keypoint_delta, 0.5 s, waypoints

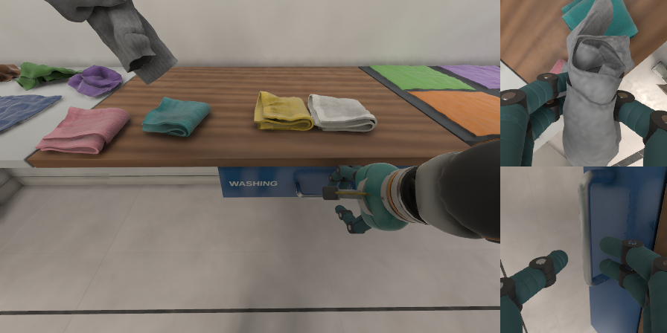R 178 290 203, 0 83 56, 0 -56 83, 29, tips 0 -23 145, 12 23 147, -12 22 147. L -222 -11 347, -7 98 18, 63 18 -75, 13, tips 0 19 144, 12 -11 145, -12 -11 146. Base. Head 0 45. Camera 1037, 0 71 71, 100 0 0

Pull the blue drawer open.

R502529519497498502498504495t500500500i500500500m500500500 L500500500492497510508502490t500495498i500504499m500505498 B500500500
